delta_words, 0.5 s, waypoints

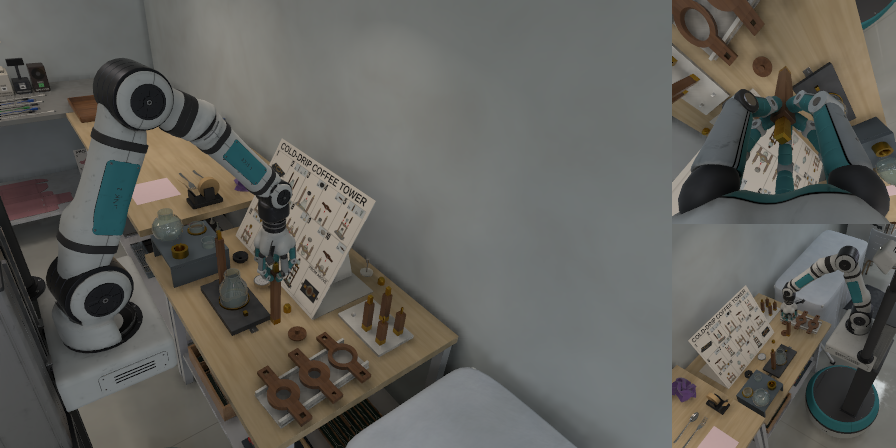R -116 775 950, 0 100 0, -58 0 81, 16, tips 0 -17 146, 16 -5 145, 8 14 144, -7 14 144, -15 -4 145. Base. Camera 1012, 3 54 84, 100 -6 0

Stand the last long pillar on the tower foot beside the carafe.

R left 94 down 1 away 57 close 14t500527480i466509473m493471480r505469479l535509471 B500500500
